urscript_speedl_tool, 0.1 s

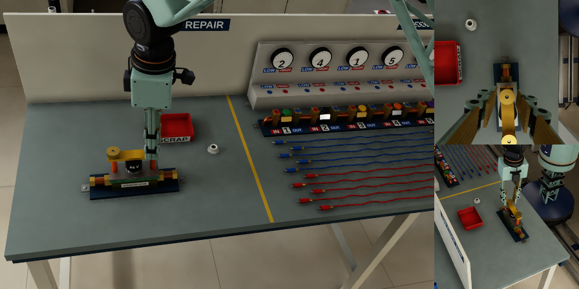R -72 726 698, 0 100 0, 3 0 -100, 41. Camera 876, 8 71 70, 99 -12 0

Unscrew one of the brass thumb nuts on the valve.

speedl(in_tool([0.000, 0.000, 0.000, 0.00, 0.01, -1.19]), a=5)
rq_move(253)
